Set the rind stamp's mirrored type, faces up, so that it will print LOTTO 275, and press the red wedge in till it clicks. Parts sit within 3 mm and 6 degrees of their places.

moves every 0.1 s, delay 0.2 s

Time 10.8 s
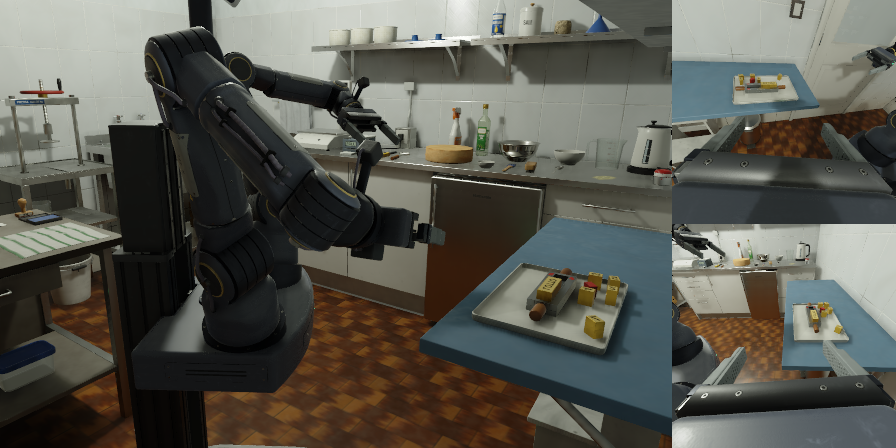C515 R524555424550535579585495448110e447495426 L528537568551547428421493439110e434496567

hold
B502502498
B507507492
R500500501 L500500501 B514513485
B522520477
B528525470
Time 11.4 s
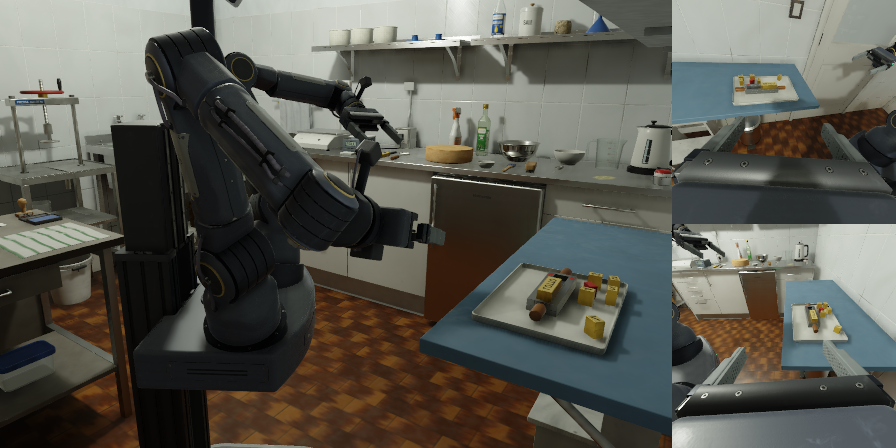C515 R525555424552535578584495446110e448495428 L532537568550547427420493441110e438496570

B534531464
B539535459
B545539453
B547540451
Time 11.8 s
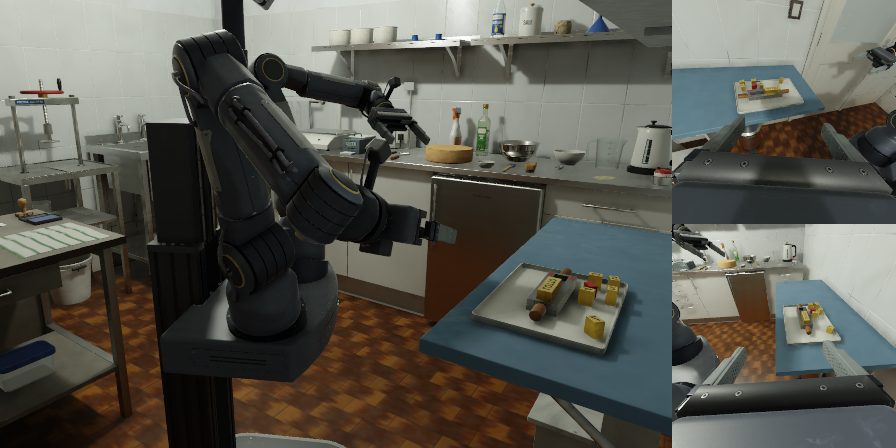C515 R531555428560535572578495438110e456495440 L554537570542547422414493449110e461496582

B550543448
B551544447
B553545445
B550543447
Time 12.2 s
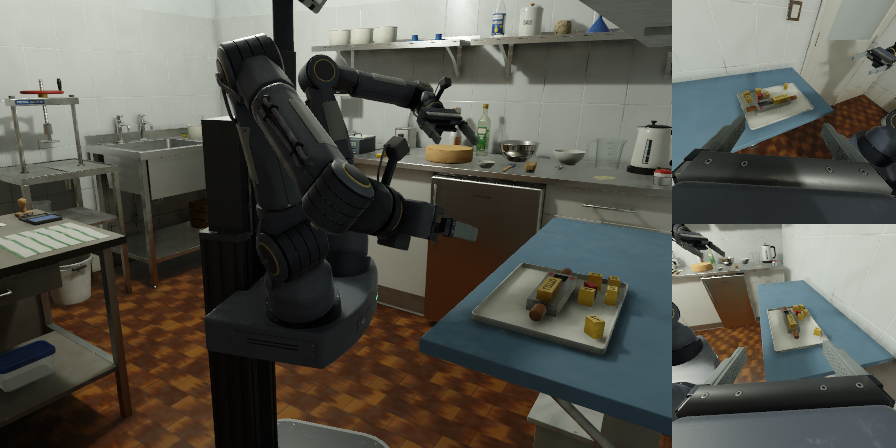C515 R542555432570535562567495426110e469495456 L586537569529547417407493464110e496496595

B548542449
B545540453
B542537456
B538533460
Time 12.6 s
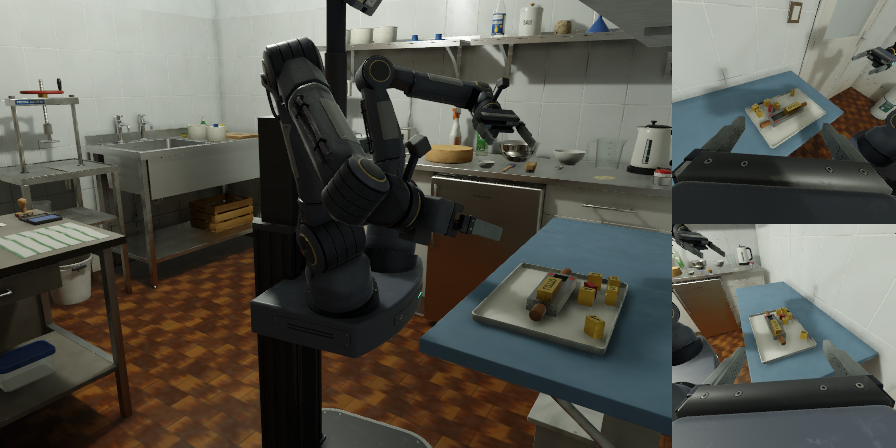C515 R553555434579535550555495417110e484495469 L618537563516547413403493478110e532496602

B531528467
B525523473
B518517480
L498499500 B511510488
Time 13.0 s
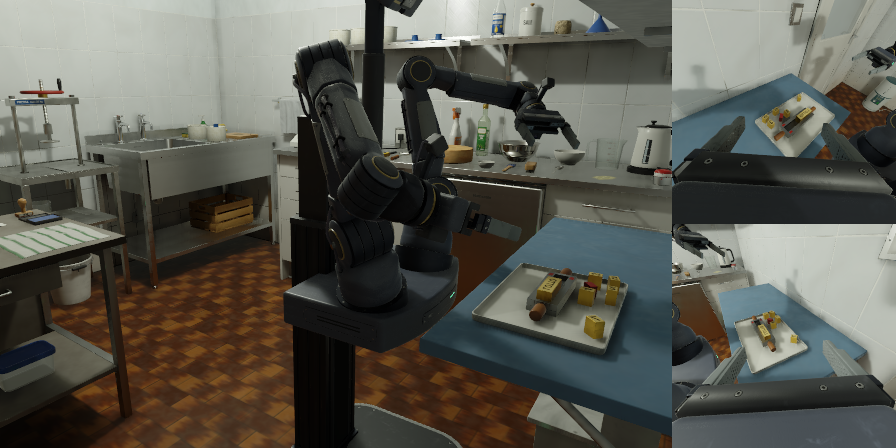C515 R560555435584535542546495411110e495495476 L639537556506547412401492489110e557496604

hold
hold
hold
hold
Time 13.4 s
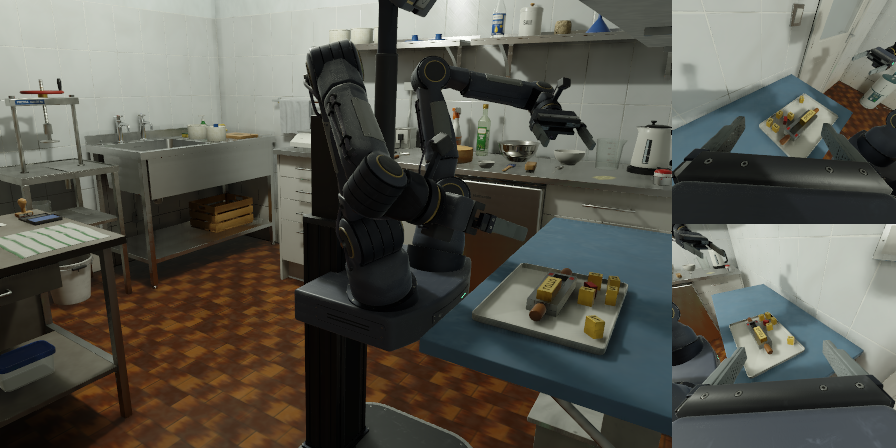C515 R561555435585535540544495410110e497495478 L642537554505547412401493491110e562496603

hold
R503501501500501500460
R508503501500501501460
R520508502501503501460
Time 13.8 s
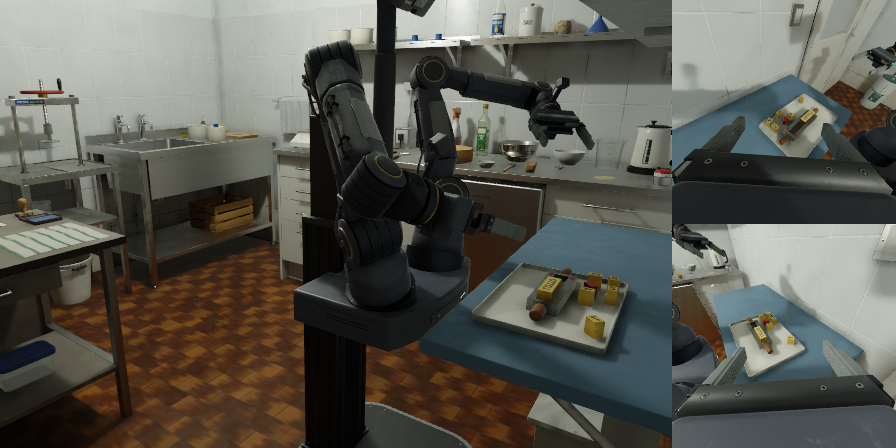C515 R562555435585535539544495410110e497495478 L642537554505547412401493491110e562496603

R531513502501506502500
R538515505501507503460
R541516508502507504460
R541517510502508504471
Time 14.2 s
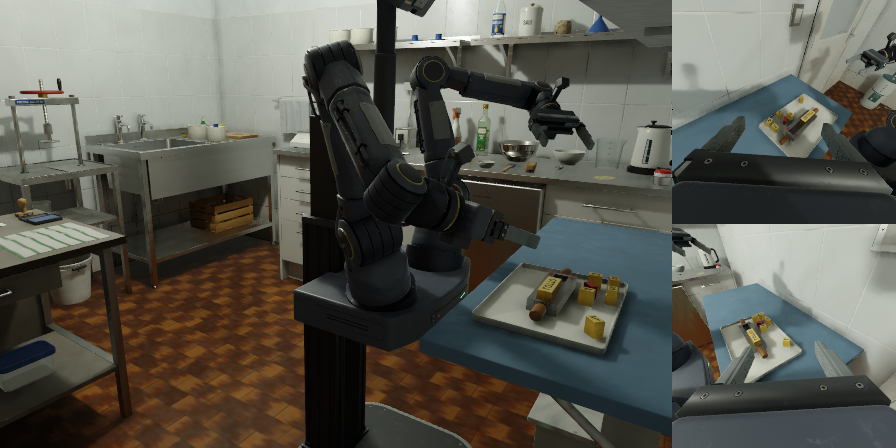C515 R577561436586538533537498407066e497496476 L642537554505547412401493491110e562496603

R540516510502509504500
R538515512502509504500
R537514514501508505500
R536514515501508505500
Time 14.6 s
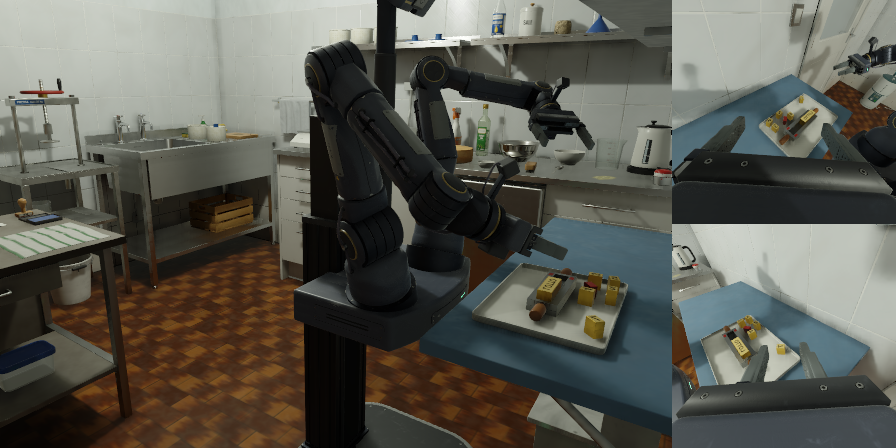C515 R594568441587543524525503403044e499496473 L642537554505547412401493491110e562496603

R536513516502509505500
R533512517502509505500
R533512518501509506500
R531512518501509506500
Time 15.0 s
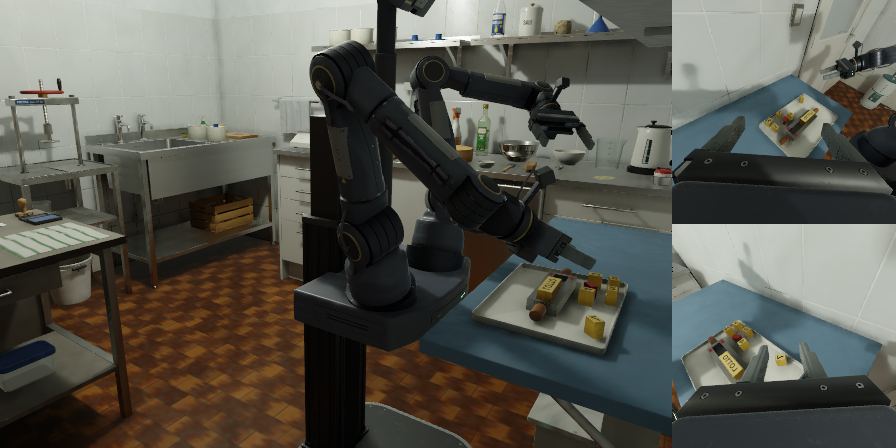C515 R609574448586549514512507401044e502497468 L642537554505547412401493491110e562496603

R530511519501509506500
R528511521501509507500
R527510521501510507500
R521507517500508506500e526497505
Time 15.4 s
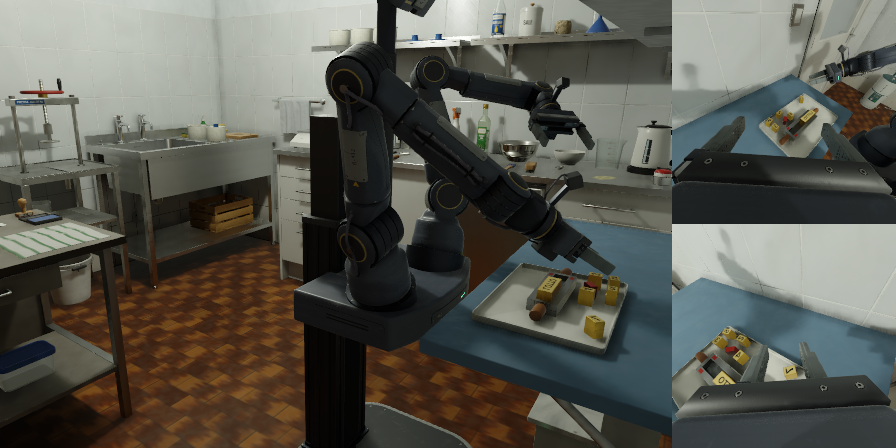C515 R621579456582557505500509400044e511498462 L642537554505547412401493491110e562496603

R515504513500506504500e525493517
R514502512499506503500e522494519
R514504514500506504500e521497511
R517506518500508506500
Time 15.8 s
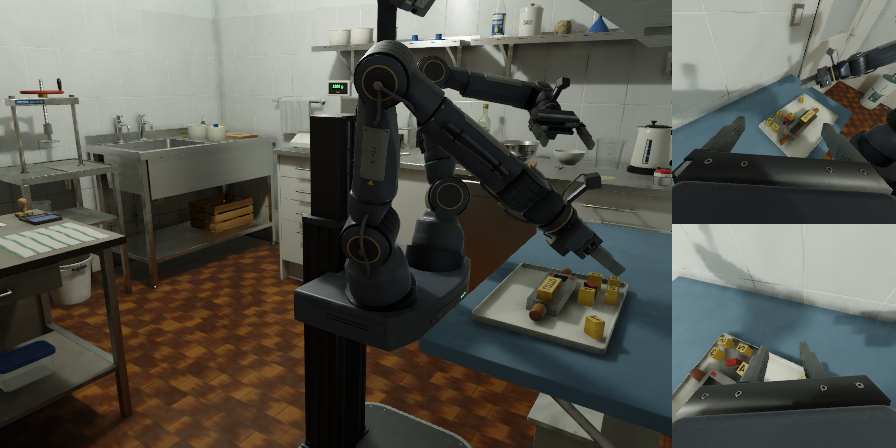C515 R630582463578563495487508401044e522496467 L642537554505547412401493491110e562497603

R521510524500510508500
R522515528500512508500
R521518530500512508500
R518519532500512508500
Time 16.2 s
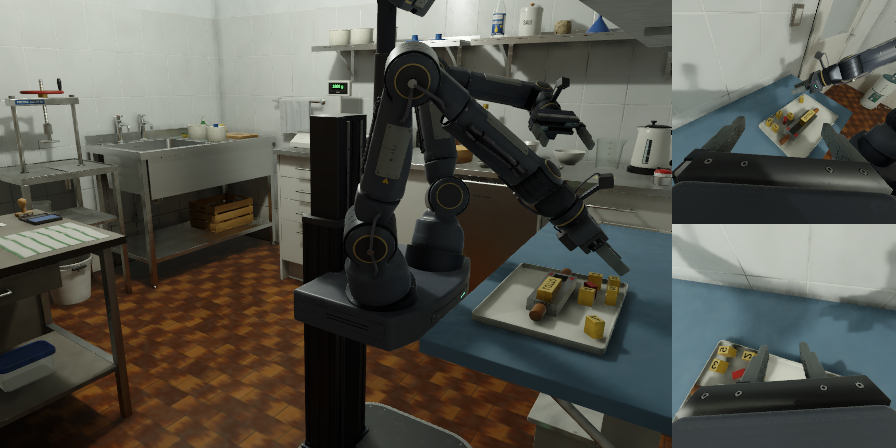C515 R639588474568572484470506405044e536497471 L642537554505547412401493491110e562496603

R515520532500513508500
R510519530499511507500
R506517526499509506500
R502512516500505504500
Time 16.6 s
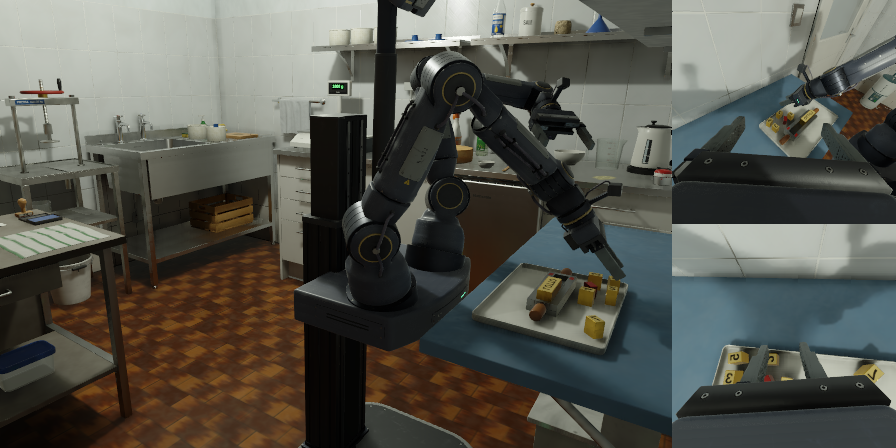C515 R645596486556578473455502410044e553501480 L642537554505547412401492491110e562496603

R500506507
R499501501500500500500
hold
hold
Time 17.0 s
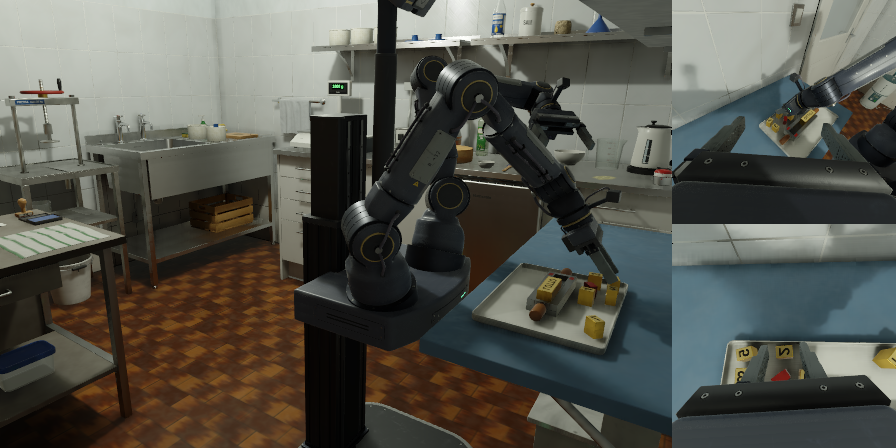C515 R646599490552580471451500413044e558503483 L642537554505547412401492491110e562496603

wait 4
R498499500
R497499500
hold
hold
R500499499
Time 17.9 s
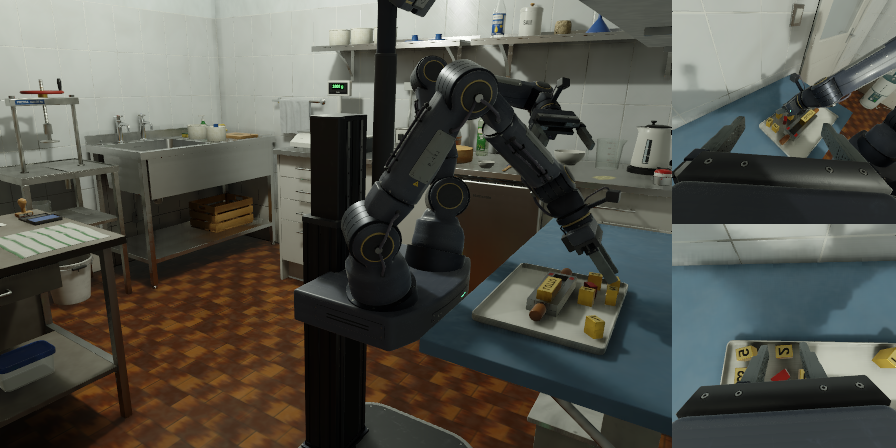C515 R645599490552580471451500413044e558503483 L642537554505547412401492491110e562496603

R503502498
R506506497
R505513497501500500500
R502517498
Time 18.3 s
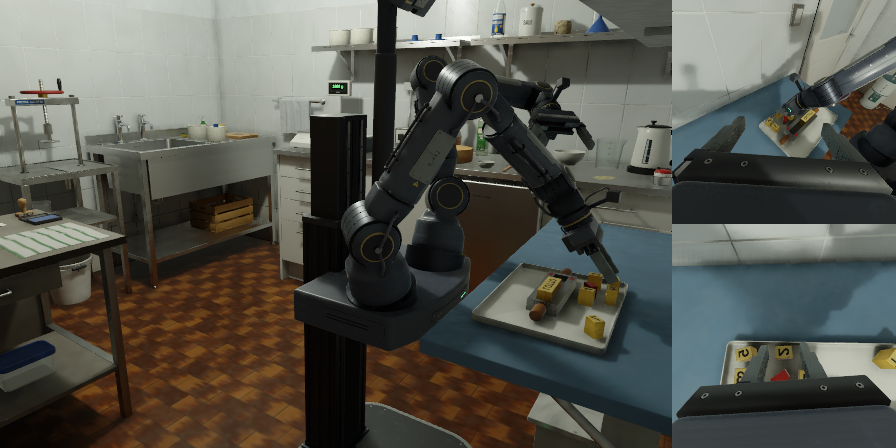C515 R647600490552580471451500413044e560504483 L642537554505547412401492491110e562496603

R500515499
R499509500500500499460
R498504500500500499460
R498502500500500500460
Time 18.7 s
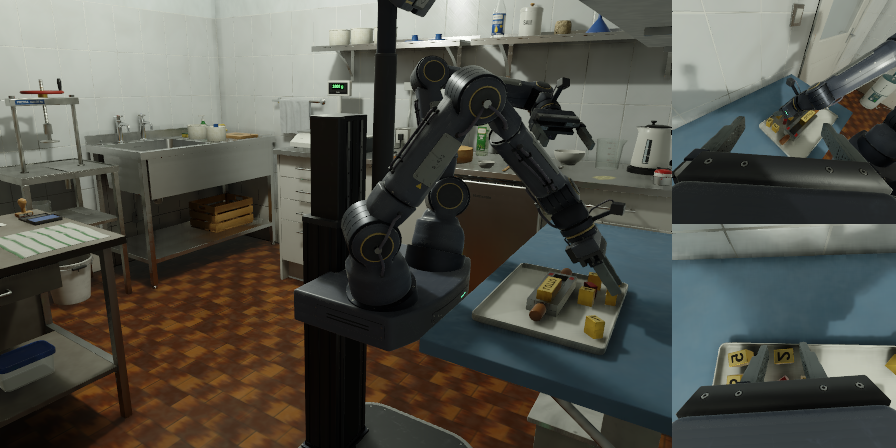C515 R648607489552580471451501413044e563506485 L642537554505547412401492491110e562496603

R499501500500500500463
hold
hold
hold
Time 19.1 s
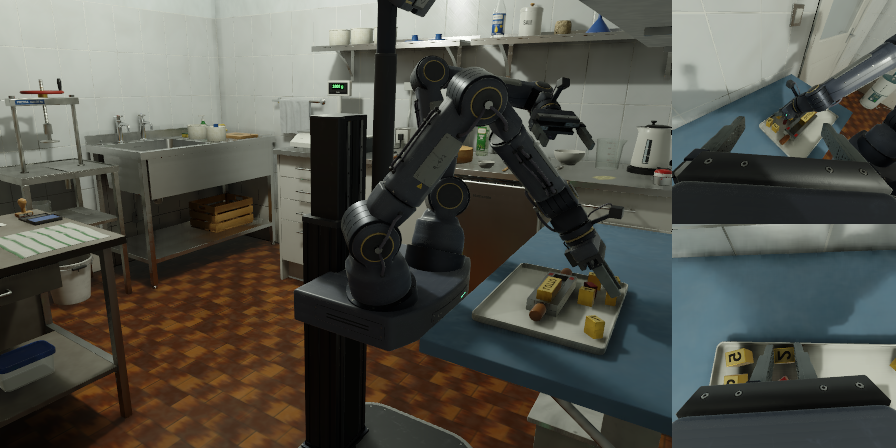C515 R648607489552580471451500413027e564506485 L642537554505547412401492491110e562496603

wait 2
R499493500
R498485500500499500500
R496472501500495500500
R493464503499490500500
R490472505499486500500
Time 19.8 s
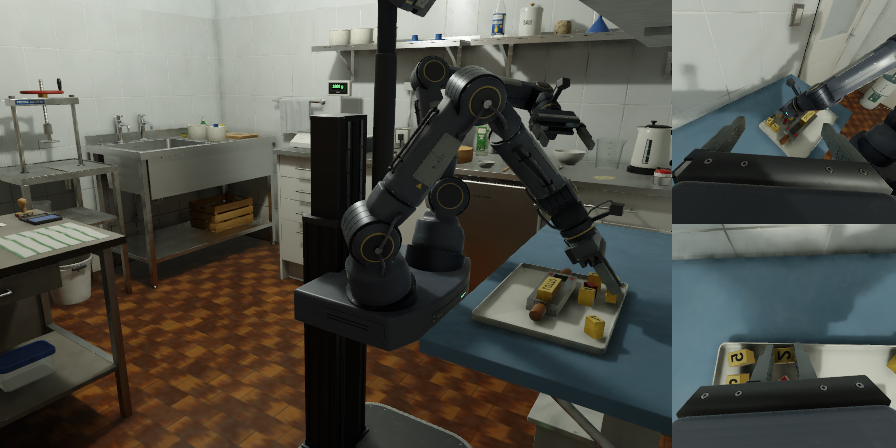C515 R647601489553580473454500411027e560504482 L642537554505547412401492491110e562496603

R489485506499483500500
R489494506499482500500
R489498506498481500500
R488499507498481500500
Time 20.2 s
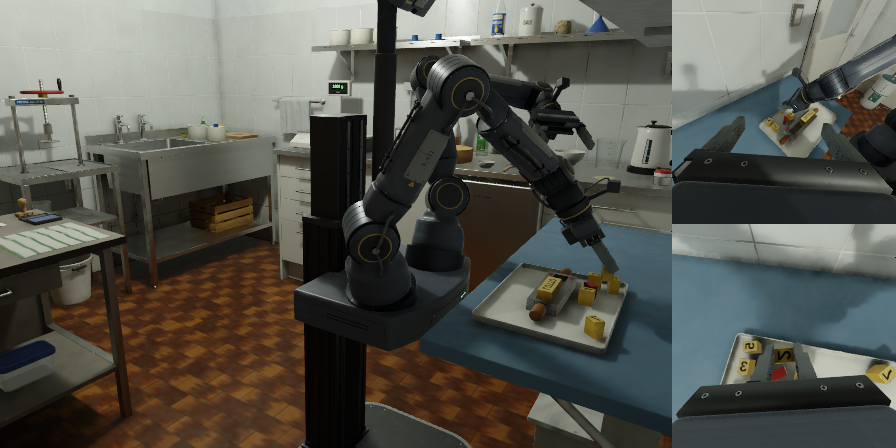C515 R644593491557580483473499404027e550501475 L642537554505547412401492491110e562496603

R488499507499481500500
R488499506499481500500
R488499506499482500500
R487499507499482500500
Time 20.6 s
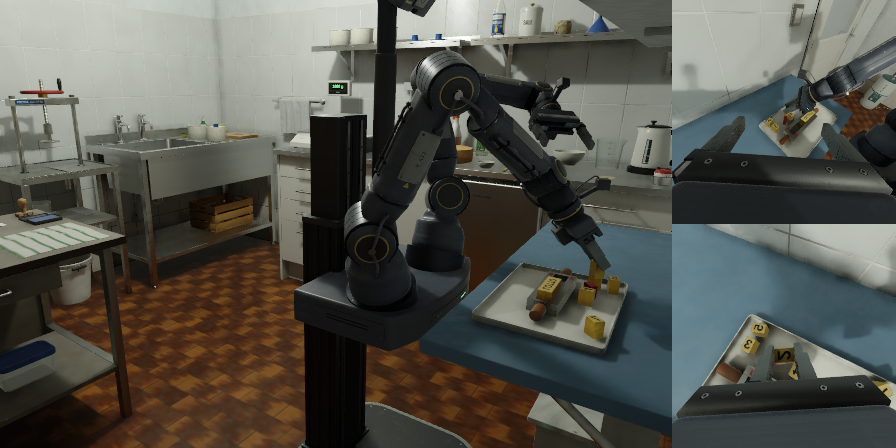C515 R639593494560580498502496400027e545501468 L642537554505547412401492491110e562496603

R487499507499481500500
R487499506498481500500
R488499506498481499500
R487500507499481499500
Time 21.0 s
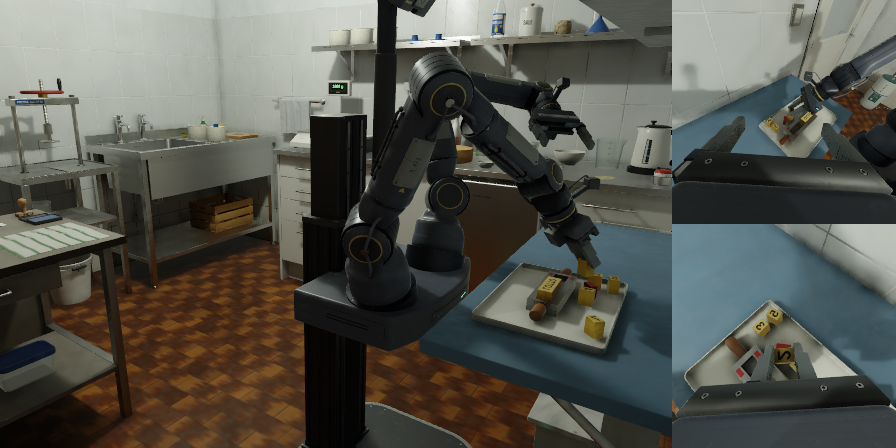C515 R634593497558580513529495405027e541503458 L642537554505547412401492491110e562496603

R486501507499481500500
R486502507499481499500
R487504506499481499500
R487506506499481499500
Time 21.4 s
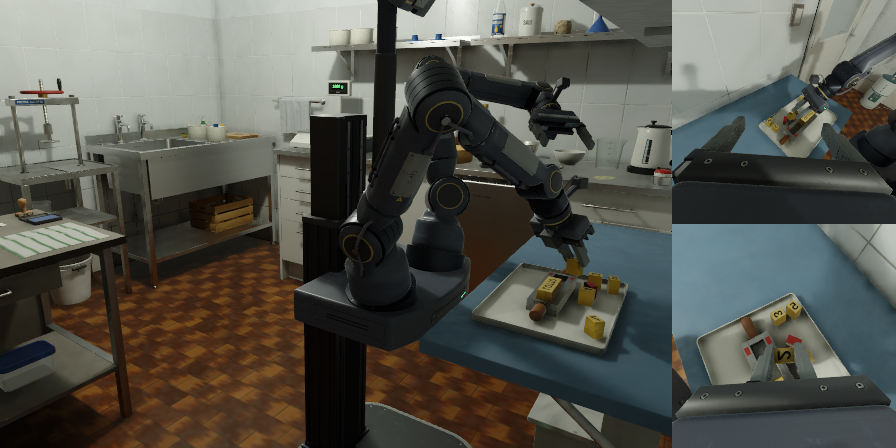C515 R629594500553580528555492417027e538509447 L642537554505547412401492491110e562496603

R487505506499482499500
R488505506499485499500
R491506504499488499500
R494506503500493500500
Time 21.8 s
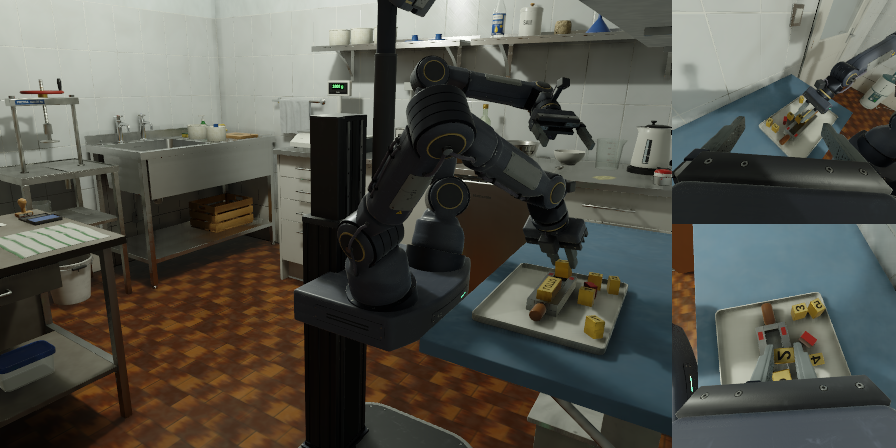C515 R623596503544580541577490437027e538518437 L642537554505547412401492491110e562496603

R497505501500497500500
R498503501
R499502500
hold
